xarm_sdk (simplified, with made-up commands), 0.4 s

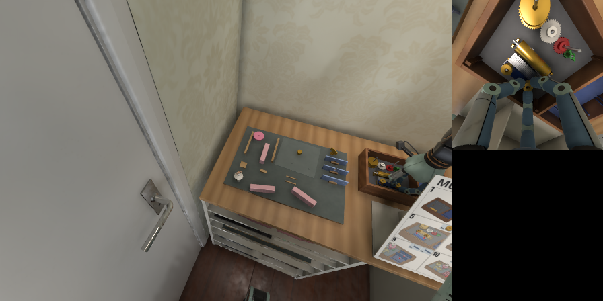R 539 -203 56, 0 0 -100, 25 -97 0, 13, tips 0 -14 147, 13 6 147, -13 8 146. Base. Camera 40 236 698, 54 20 -82, 36 -93 0
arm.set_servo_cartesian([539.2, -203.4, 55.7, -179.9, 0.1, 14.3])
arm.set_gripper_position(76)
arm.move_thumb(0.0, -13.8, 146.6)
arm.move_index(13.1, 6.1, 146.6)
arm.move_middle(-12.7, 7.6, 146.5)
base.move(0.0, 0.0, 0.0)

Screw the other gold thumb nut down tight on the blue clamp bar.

arm.set_servo_cartesian([539.2, -203.3, 57.3, -179.9, 0.1, 32.7])
arm.set_gripper_position(0)
arm.move_thumb(0.0, -13.3, 146.1)
arm.move_index(12.1, 5.7, 146.1)
arm.move_middle(-11.7, 7.1, 146.0)
base.move(0.1, 0.0, 0.0)
